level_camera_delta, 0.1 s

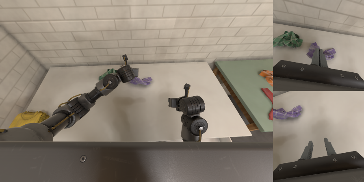R 231 566 291, 0 85 53, 100 0 0, 38. L -37 518 499, 7 67 74, 100 -2 -8, 1. Base. Head 0 57. Camera 1527, 0 84 54, 100 0 0

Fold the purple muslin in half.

R500500500 L502484497504503499499 B500500500
